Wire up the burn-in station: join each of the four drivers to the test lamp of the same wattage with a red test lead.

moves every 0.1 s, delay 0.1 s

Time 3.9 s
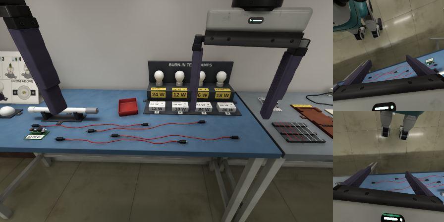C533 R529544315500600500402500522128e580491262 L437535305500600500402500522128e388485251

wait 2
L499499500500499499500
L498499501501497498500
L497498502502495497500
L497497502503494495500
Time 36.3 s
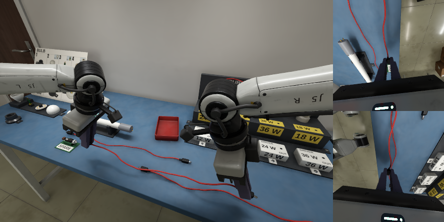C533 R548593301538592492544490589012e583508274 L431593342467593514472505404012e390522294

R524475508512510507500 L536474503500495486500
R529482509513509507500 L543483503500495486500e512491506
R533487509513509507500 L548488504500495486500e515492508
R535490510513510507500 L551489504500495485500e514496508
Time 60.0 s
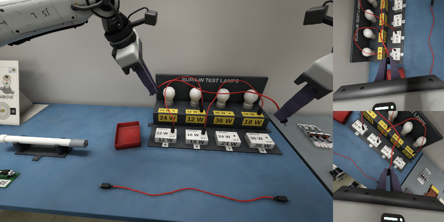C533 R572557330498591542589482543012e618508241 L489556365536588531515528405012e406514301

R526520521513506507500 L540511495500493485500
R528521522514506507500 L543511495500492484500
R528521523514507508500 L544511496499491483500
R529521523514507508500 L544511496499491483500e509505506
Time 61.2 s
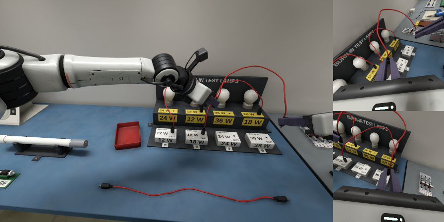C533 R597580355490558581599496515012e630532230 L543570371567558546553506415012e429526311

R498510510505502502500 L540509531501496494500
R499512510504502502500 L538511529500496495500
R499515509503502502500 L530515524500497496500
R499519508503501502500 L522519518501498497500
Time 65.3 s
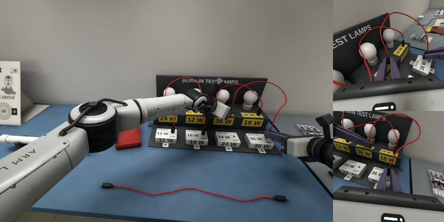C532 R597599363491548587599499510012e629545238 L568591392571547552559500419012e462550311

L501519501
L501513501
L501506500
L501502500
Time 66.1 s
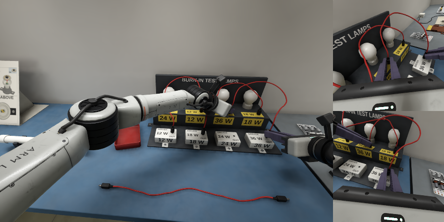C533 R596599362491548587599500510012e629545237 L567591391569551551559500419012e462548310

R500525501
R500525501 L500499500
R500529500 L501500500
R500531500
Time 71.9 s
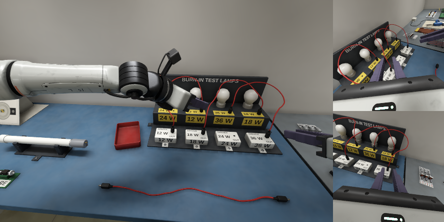C533 R598583343491551586600500510029e633539217 L527566361570551550559500419029e408526306

R497497497497497497500 L494501496499501504500
R496494495494494494500 L488502492498503507500
R494493493492492491500 L482503490497504511500e495483493
R492491491490491490500 L479503488496504513500e496481492
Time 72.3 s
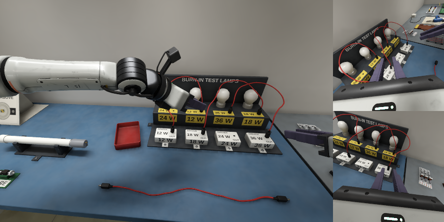C533 R597581341490557582598494517029e633536217 L523566359566558547556503417029e406521304

R493491490489491490500 L479503486496505514500
R493490490489490489500e497484510 L478503485495505514500
R492490489489490489500 L477503486495505514500
R492490489489490489500 L477503486496505514500
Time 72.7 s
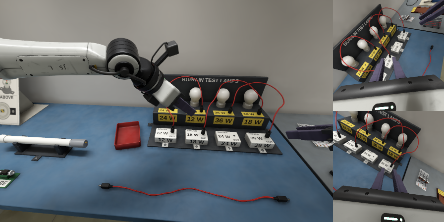C533 R594577337489571570593482533029e631530222 L513568352556573539549508413029e404516301

R494491490489490489500 L477503486496505515500
R494490490489490489500 L476502486496505515500
R494490490489490489500 L476502485496505514500
R494491490489490489500 L476503486496505514500
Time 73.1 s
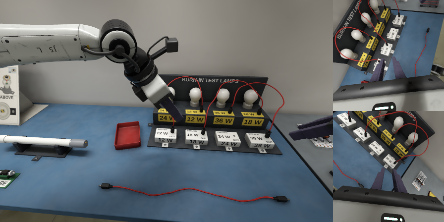C533 R591573332492583555582474550029e629523229 L502569346541586530539513409029e404512299

R494494489489490489500 L476504486495505515500
R494499489489491489500 L477506486495505515500
R494504489489491489500 L477508485496505514500
R494508488490490489500 L476510485496505514500
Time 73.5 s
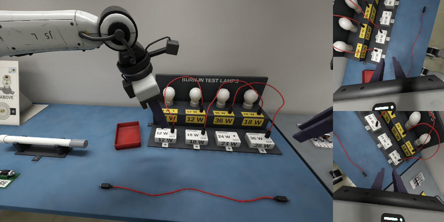C533 R588571327500592540569471567029e624517236 L492571339523595521529514405029e406510299

R494510488490490489500e489488515 L475511485496505514500
R494512488489490489500 L476512485496505514500
R494511489489491490500 L476512485496505514500e508494500
R495512489489491490500 L476511485496505515500
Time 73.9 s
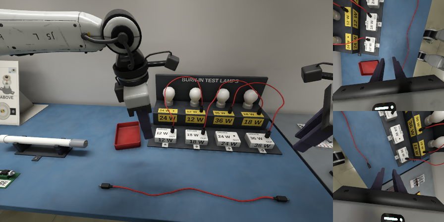C533 R586575322510596528554472579029e621514241 L482575333506599515520513403029e407509299

R495511488489490489500 L476510485496505514500
R495511488489490489500 L476511486496505514500
R494510489490490489500 L476511486496505514500
R495510489490490489500 L476510485496505514500
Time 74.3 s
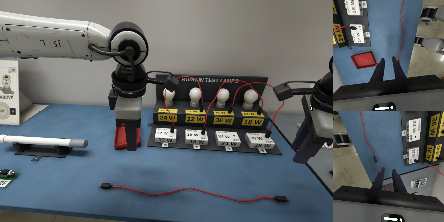C533 R583580317525596512535479591029e613510251 L470581326483598509508510401029e411507299

R495511488489490489500 L476510485496504514500
R495513489489491490500 L476513486496504514500
R495517489490491490500 L477517487496505513500
R495524488491492491500 L479524487496504512500e509505506
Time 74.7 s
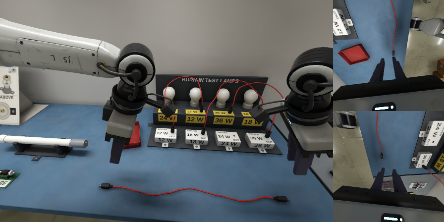C533 R581585312538593503520489597029e608510257 L461585320465594505500505400029e413507301

R495530487492493493500e487506517 L482530488497503510500e510508507
R496530490495495495500 L487530492498503507500
R497526493497497497500 L491526494499502504500
R498517496 L496517497500501502500
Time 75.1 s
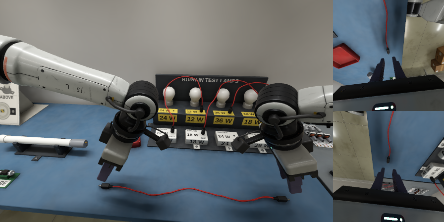C533 R579598307549587497508499600029e601514266 L453599315451587503494500400029e417512304

R500508499 L499508499500500501500
R500503500500500500500
R500501500
hold
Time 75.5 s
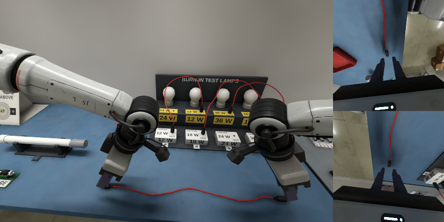C533 R579602306550587497507500600029e601515267 L452602314450586503494500400029e418513305

L500500500
R500501500 L500501500
R500505500 L500506501
R500511501500501500497 L499511502500500500497
R500517502 L499517502
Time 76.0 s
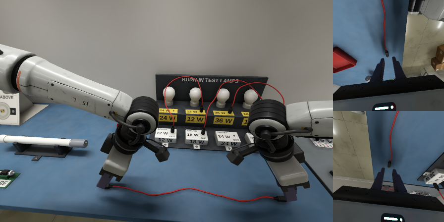C533 R579604306550587497507500600029e601516268 L452604314450586503494500400029e418515306

R500521501 L499520501
R500518501 L500518501
R500513500 L501513500
R500507500 L500507500
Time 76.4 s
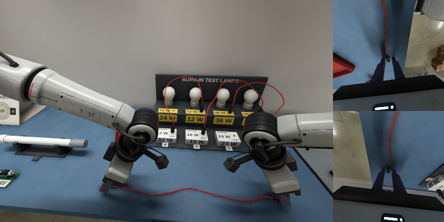C533 R579611306550587496508500600026e600520269 L451611315450586503494500400026e419518307

R500503500 L500503500
hold
R500501500500500500474 L500501500500499500474
hold
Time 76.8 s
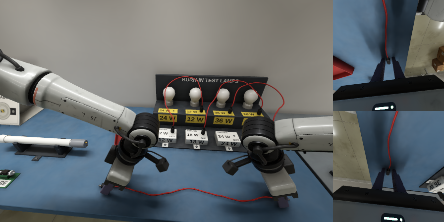C533 R579613307550587496508500600026e600521270 L452613315450586503494500400026e419519308

hold
hold
hold
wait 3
R500496501 L500497500
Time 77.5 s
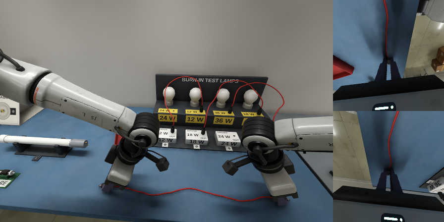C533 R579613306550587496508500600012e600521270 L452613315450586503495500400012e420519308

R499490501 L501491500500500499500
R498480501501501502500 L503480501502498498500
R498471502503503504500 L504471502504496497500e492481491
R499465504505504507500 L506465504506493495500e488478488
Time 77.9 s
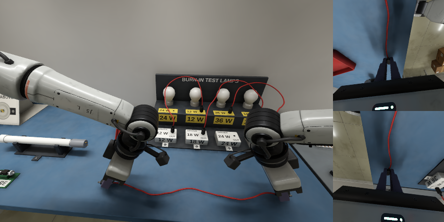C533 R578606307548588497509498600012e601519268 L453607315452588504497502400012e418517307

R500462505506505509500 L507463506509490493500e485480486
R500463507506506510500 L508463508510489492500e485482485
R500466508507507510500 L509466509511489492500
R499472511507507510500 L513473510511488491500
